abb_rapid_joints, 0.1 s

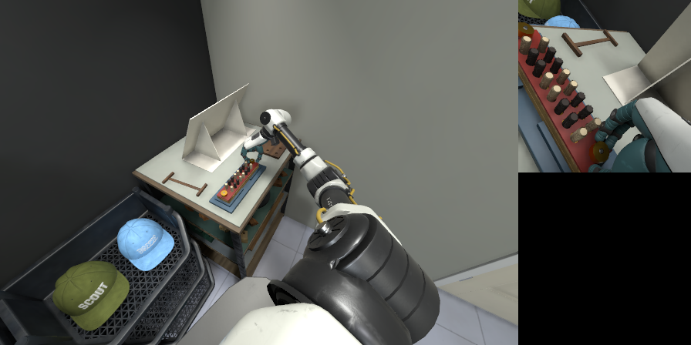R joints 27 50 80 75 -84 -47, 495 -484 68, 0 0 -100, 74 68 0, 26, tips 15 27 124, 23 67 125, 6 67 125, -10 40 64, -22 39 58. Torso joints 378. Base. Head -46 45. Camera 63 -73 603, 48 -50 -72, -72 -70 1
MoveAbsJ [27.1,50.5,80.3,74.6,-84.3,-47.2], vmax, fine, tool0;
g_MoveTo 25.5;
Set_thumb [14.6,26.5,124.2];
Set_index [23.5,67.3,125.3];
Set_middle [6.3,66.7,125.0];
Set_ring [-10.0,40.0,64.5];
Set_little [-21.7,39.4,58.0];
Set_torso [378.5];
Set_base [0.0,0.0,0.0];
Set_head [-45.8,44.6];

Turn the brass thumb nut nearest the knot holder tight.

MoveAbsJ [27.0,50.4,80.4,74.5,-84.2,-47.1], vmax, fine, tool0;
g_MoveTo 17.1;
Set_thumb [14.6,31.5,124.2];
Set_index [23.5,62.3,125.3];
Set_middle [6.3,62.7,125.0];
Set_ring [-10.0,40.0,65.9];
Set_little [-20.8,39.5,59.3];
Set_base [0.0,-0.1,0.0];
